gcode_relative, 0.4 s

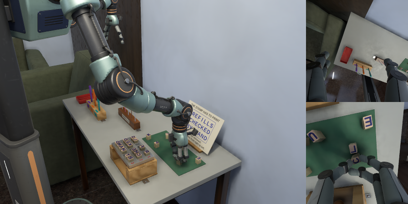R 316 -470 33, 0 0 -100, -47 -88 0, 2, tips 0 -18 146, 12 13 145, -12 -12 128. L 657 237 375, 0 0 -100, 0 -100 0, 126, tips 0 75 145, 12 -74 147, -12 -74 147. Base. Camera -433 -934 733, 70 56 -44, 62 -78 -1

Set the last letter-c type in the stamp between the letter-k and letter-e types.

T1 G91 G1 X-5.7 Y6.0 Z43.4 A0.1 B0.0 C3.9 S0.0
